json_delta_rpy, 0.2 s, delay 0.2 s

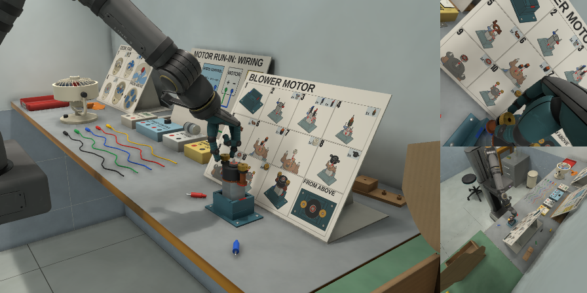R 517 -180 124, 1 -1 -100, 100 -2 1, 13, tips 14 21 105, 12 56 105, 5 38 58. Base. Camera 18 -863 411, 55 78 -30, 81 -58 -1

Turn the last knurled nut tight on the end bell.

{"arm": {"grip": 0.06, "thumb": {"thumb_x": -3.8, "thumb_y": 5.4, "thumb_z": 0.1}, "index": {"index_x": 5.4, "index_y": -5.1, "index_z": 0.1}}}
